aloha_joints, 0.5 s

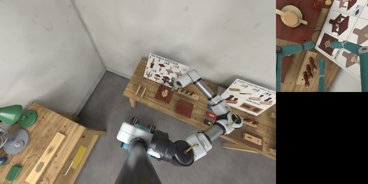R joints 75 46 -80 103 -116 78 -113, 577 -135 1014, 34 4 -94, 93 -17 33, 43, tips 0 -28 200, 24 14 200, -24 14 200. Torso joints 484. Base. Camera 29 14 1983, 33 14 -93, 38 -93 0
[1.315, 0.803, -1.400, 1.800, -2.023, 1.367, -1.979, 0.25, 0.000, -0.028, 0.200, 0.024, 0.014, 0.200, -0.024, 0.014, 0.200, 0.484, 0.000, 0.000, 0.000]

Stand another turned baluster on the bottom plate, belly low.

[1.259, 0.988, -1.381, 1.688, -2.026, 1.274, -1.996, 0.25, 0.000, -0.028, 0.200, 0.024, 0.014, 0.200, -0.024, 0.014, 0.200, 0.484, 0.000, 0.000, 0.000]
